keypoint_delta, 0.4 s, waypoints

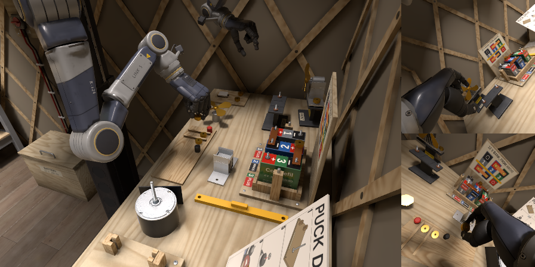R -29 418 698, 0 100 0, 93 0 -38, 9, tips 15 30 124, 15 63 125, 7 45 63, -10 43 56, -22 42 51. L 166 314 981, 36 85 -37, -59 52 61, 31, tips 15 -15 125, 15 -78 125, 6 -43 74, -10 -41 66, -22 -39 59. Base. Camera 574, -3 57 82, 100 5 0

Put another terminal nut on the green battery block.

R628499406508500497491500503t502521492i503480492m500500500r500501500l501499500 L500500499504498498498503504t500501500i500500500m500499499r500500499l500500499 B500500500
